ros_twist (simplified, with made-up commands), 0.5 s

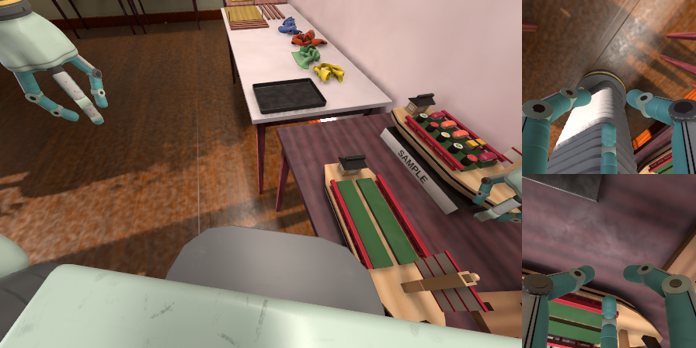R 365 -499 170, 0 -1 -100, -99 -11 0, 38, tips 0 -27 146, 23 14 146, -23 13 146. L 368 391 359, 0 0 -100, 100 -6 0, 46, tips 0 31 146, 27 -16 147, -26 -16 147. Base. Camera 97 10 586, 58 8 -81, 14 -99 0

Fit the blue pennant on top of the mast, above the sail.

right_twist: {linear: {x: -0.147, y: -0.232, z: -0.044}, angular: {x: 0.02, y: 0.00, z: -0.16}}
right_gripper: {position: 0.037}
right_thumb: {thumb_x: 0.000, thumb_y: 0.000, thumb_z: 0.000}
right_index: {index_x: 0.000, index_y: 0.000, index_z: 0.000}
right_middle: {middle_x: 0.000, middle_y: 0.000, middle_z: 0.000}
left_twist: {linear: {x: 0.000, y: 0.000, z: 0.000}, angular: {x: 0.00, y: 0.00, z: 0.00}}
left_gripper: {position: 0.046}
left_thumb: {thumb_x: 0.000, thumb_y: 0.000, thumb_z: 0.000}
left_index: {index_x: 0.000, index_y: 0.000, index_z: 0.000}
left_middle: {middle_x: 0.000, middle_y: 0.000, middle_z: 0.000}
cmd_vel: {linear: {x: 0.000, y: 0.000}, angular: {z: 0.000}}
